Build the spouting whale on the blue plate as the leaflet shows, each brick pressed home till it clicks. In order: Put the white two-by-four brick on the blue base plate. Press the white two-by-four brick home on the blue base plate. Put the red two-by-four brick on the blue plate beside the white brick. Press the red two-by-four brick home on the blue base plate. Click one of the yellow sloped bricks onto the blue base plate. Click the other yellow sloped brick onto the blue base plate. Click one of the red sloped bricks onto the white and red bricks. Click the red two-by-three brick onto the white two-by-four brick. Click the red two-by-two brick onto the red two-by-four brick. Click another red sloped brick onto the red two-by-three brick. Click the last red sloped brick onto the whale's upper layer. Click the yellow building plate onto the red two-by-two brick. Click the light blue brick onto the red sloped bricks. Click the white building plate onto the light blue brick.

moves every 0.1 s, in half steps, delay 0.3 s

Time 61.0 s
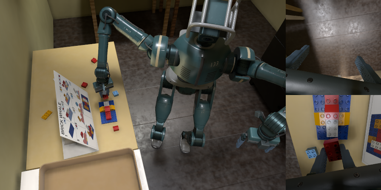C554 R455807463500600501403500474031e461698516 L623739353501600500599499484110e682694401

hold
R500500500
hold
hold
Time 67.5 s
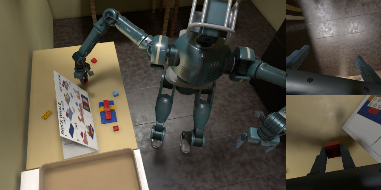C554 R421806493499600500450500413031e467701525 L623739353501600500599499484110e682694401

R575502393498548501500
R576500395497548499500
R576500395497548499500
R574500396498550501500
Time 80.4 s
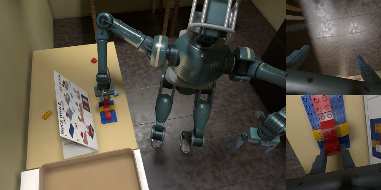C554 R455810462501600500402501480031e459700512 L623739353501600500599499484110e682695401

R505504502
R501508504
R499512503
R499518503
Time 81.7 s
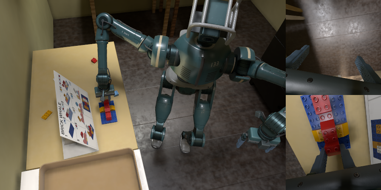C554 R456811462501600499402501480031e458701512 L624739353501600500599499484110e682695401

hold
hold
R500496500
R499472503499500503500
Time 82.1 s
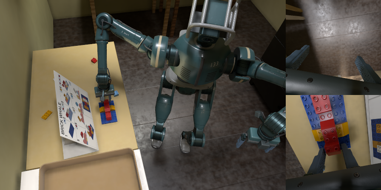C554 R455811462501600500402501480046e458701512 L623739353501600500599499484110e682695401

R494448515499498503500e530470536
R483456555501488502500e544460548
R471480595502478499500e551456548
R465502618501472497500e549464544
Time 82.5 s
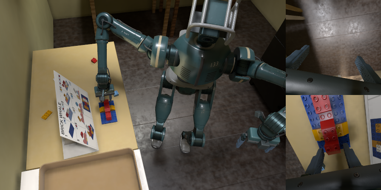C554 R455805463500600500402500479046e461697515 L623739353501600500599499484110e682694401

R462510623499470498500e544478542
R463516625500470500500e540494543
R463516625500470500500e540508548
R463516625502470499500e540520549
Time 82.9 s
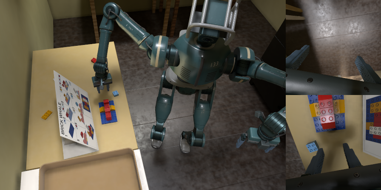C554 R449804482500600500406500465046e471690525 L623739353501600500599499484110e682694401

R463516625502468499500e530520538
R462516623500468500500e517518524
R460516624500470500500e508520516
R460516624502470499500e516538526
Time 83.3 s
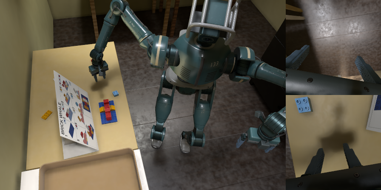C554 R441807508500600500416500446046e480693535 L623739353501600500599499484110e682695401

R462514623502468499500
R463514625500468500500
R465514620500472500500
R470512597503478501500
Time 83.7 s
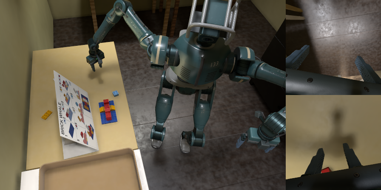C554 R432811538500600499432500427046e483702541 L623739353501600500599499484110e682695401

R477508569503482501500
R487504536
hold
R498500501
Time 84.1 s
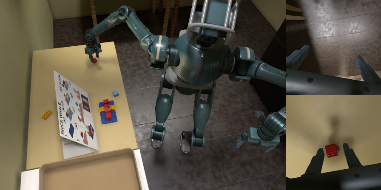C554 R427813557500600499444499417046e485715545 L623739353501600500599499484110e682695401

hold
R500502500
R496516495
R494532489501502502500
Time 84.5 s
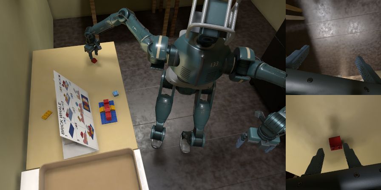C554 R426814560500600500446500416046e485716545 L623739353501600500599499484110e682695401

R495538491
R499534496500502500460
R500522500500500500460
R500508500500500500460
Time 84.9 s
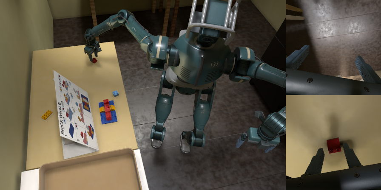C554 R425820559499600500445500416046e483719544 L623739353501600500599499484110e682695401

R500500500500500500465
R500500500
hold
R500496500
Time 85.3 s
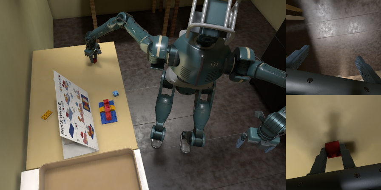C554 R425822559500600500445500416031e483722544 L623739353501600500599499484110e682695401

R502470495
R507444483500504500500
R518438447500512500500
R527448408500520500500
R535464382500524500500e483402464
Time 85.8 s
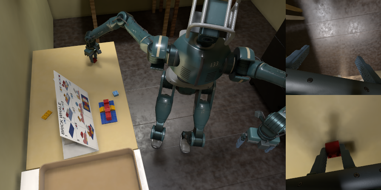C554 R425818558499600500445500417031e484716544 L623739353501600500599499484110e682695401

R539478374500526500500e469410447
R540484372497526499500e464424438
R538484372497526499500e464436434
R538484372497528499500
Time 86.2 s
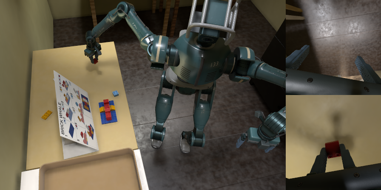C554 R432807535499600501431500427031e481696537 L623739353501600500599499484110e682694401

R540484372498528501500
R540484372498528501500
R540482372500528500500
R538482372500528500500
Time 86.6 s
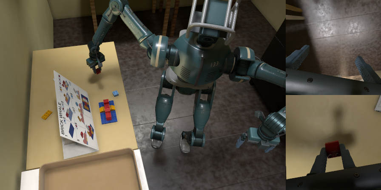C554 R439804511500600500420500440031e473683521 L623739353501600500599499484110e682695401

R539484374497528499500
R539482374497528499500e487478407
R536484373498528501500e492480403
R535498380498526501500
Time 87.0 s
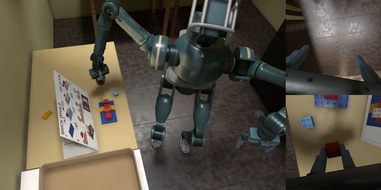C554 R449800481500600501409500459031e467675499 L623739353501600500599499484110e682694401

R531516394498524501500
R519538432498516501500
R506550468498508501500
R499536492
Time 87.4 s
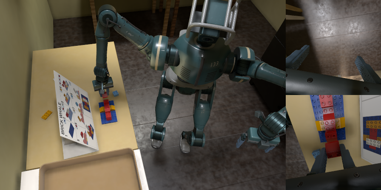C554 R456800457500600501403500476031e465673477 L623739353501600500599499484110e682694401

R499514498
hold
R498498501
hold
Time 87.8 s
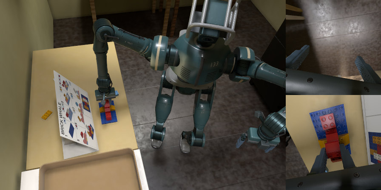C554 R457807453500600500402500480031e462678466 L623739353501600500599499484110e682694401

R498500501
hold
R499506503504498501500
R496512508508498499500
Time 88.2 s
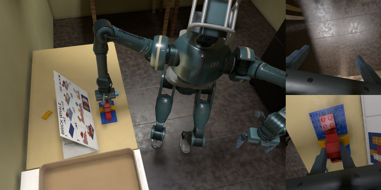C554 R457807453500600500402500480031e462678466 L623739353501600500599499484110e682694401

R496514508508498499500
R499510503
R498506501
hold
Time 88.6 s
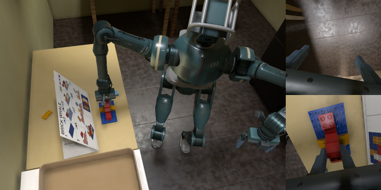C554 R457809454500600504402501479031e461680464 L623739353501600500599499484110e682694401

R501502502
R503502501
R503506501
R500512500
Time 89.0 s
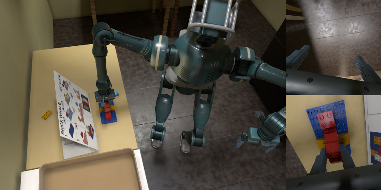C554 R457810454500600504402501478031e461681463 L623739353501600500599499484110e682694401

R500516500
R500520500
R500518500
hold
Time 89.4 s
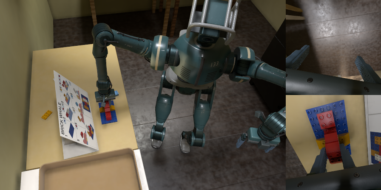C554 R457810454500600505402501478031e461681461 L624739353501600500599499484110e682694401

hold
hold
R500508500
R500502500
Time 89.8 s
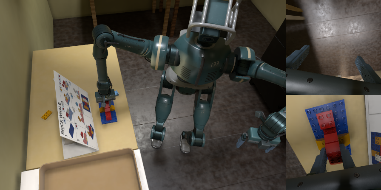C554 R457811454499600505402501478031e461682460 L624739353501600500599499484110e682694401

R500500500
R500500500499500498515
hold
hold
hold
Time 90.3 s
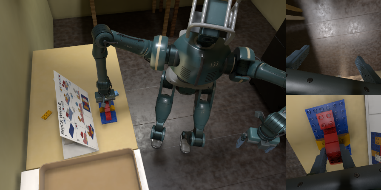C554 R457811454500600505402501478040e461682462 L623739353501600500599499484110e682695401

R502496499
R502474499499500503500
R504448501499500503532
R523424505
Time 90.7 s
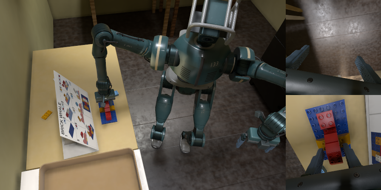C554 R457810454500600504402501478046e461682463 L623739353501600500599499484110e682694401

R544416510
R546428511
R537450508e536460543
R521476505e517484530
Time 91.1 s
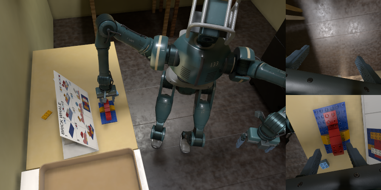C554 R463794455499600504402500478073e469669471 L623739353501600500599499484110e682694401

Re505496513
R500500500
hold
hold
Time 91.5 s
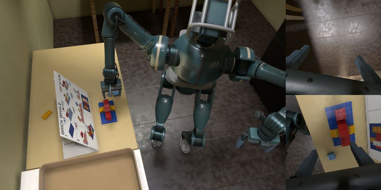C554 R467789456499600504402500479078e474664477 L623739353501600500599499484110e682695401

hold
B499497504
B497491510
B495485518
B494479525
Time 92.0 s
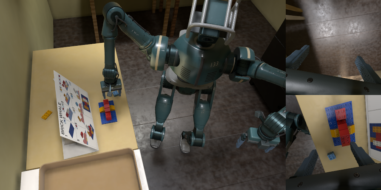C554 R466789456499600504402500478078e473664478 L624739353501600500599499484110e682695402

B493474532
B492470537
B491467540
B490464543
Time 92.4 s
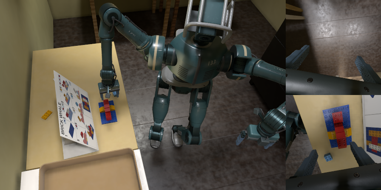C554 R461789451499600504404500472078e466664473 L625739360501600500600499491110e679695412

B490463545
B490463545
B490464543
B491467540
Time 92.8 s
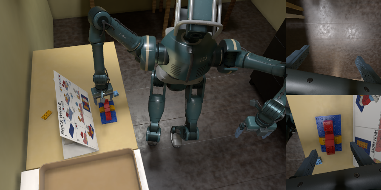C554 R451789443499600504408500460078e454664465 L625739372501600500600499503110e673695431

B492470537
B493474532
B494479526
B495485518
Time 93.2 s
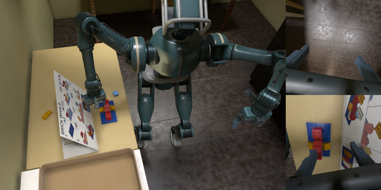C554 R443790433498600504414500449078e443664455 L624739384501600500599499515110e665695448

B497491511
hold
hold
hold
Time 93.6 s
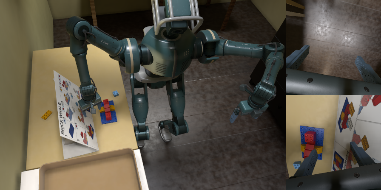C554 R440790428498600504417500444078e439664450 L623739390501600500598499521110e660695456

hold
hold
R497470503500506500500e494490555
R494438506500514500500e489484608
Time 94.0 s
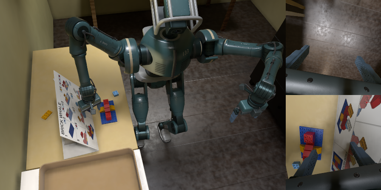C554 R440789428498600504417500444078e439664450 L624739390501600501598499521110e660695456

R491422516500526500500e497484626
R486424522500534500500e495502631
R484426522500540500500e480534644
R477424521500544500500e468566651
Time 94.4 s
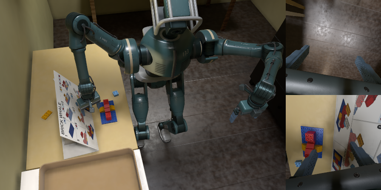C554 R439779429498600503412500453078e438661468 L624739390501600501598499521110e660695456

R467418520500552500500e469586636
R457414517500556500500e473590607
R434420504500564500500e470580561
R407430488501572502500e460572520
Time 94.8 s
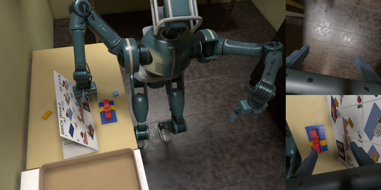C554 R434763434500600503401501483078e433673498 L624739390501600501598499521110e660695456

R388444475501574502500e451568487
R379460470500572500500e458540466
R380482472498574501500e472510457
R385508481499578503500e480496456
